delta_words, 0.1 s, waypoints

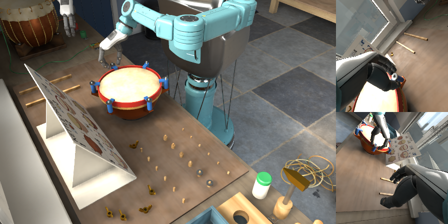R -413 579 1185, 0 100 0, 12 0 -99, 60, tips 15 9 124, 21 84 125, 4 84 125. L -225 634 1004, 1 100 -3, 87 1 50, 29, tips 14 -25 125, 24 -68 125, 6 -69 126. Base. Camera 790, -1 67 75, 100 1 0

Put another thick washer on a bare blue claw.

R near 1 cw 1 open 1t500500500i500499500m500500500 L up 5 tipaway 1 open 1t500500500i500500500m500500500 B501500500
